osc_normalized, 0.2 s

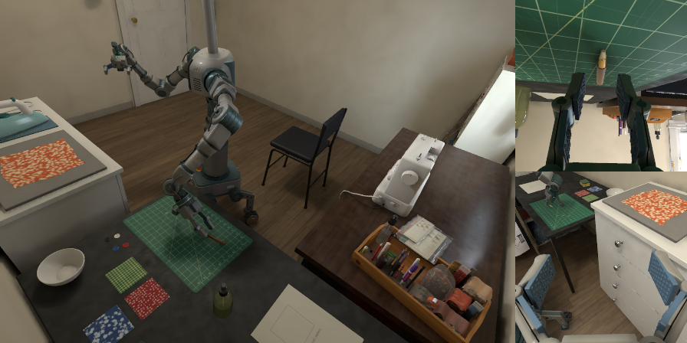R 489 -150 319, 16 96 -21, 99 -17 0, 96. L 265 749 7, -43 55 -71, -79 -62 -1, 34. Base. Camera 440 1434 864, -37 -69 -62, -91 40 10

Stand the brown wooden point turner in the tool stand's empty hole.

[0.000, 0.000, 0.000, 0.000, 0.000, 0.000, -1.00, -0.016, 0.024, -0.057, 0.000, 0.000, 0.000, 0.29, 0.000, 0.000, 0.000]
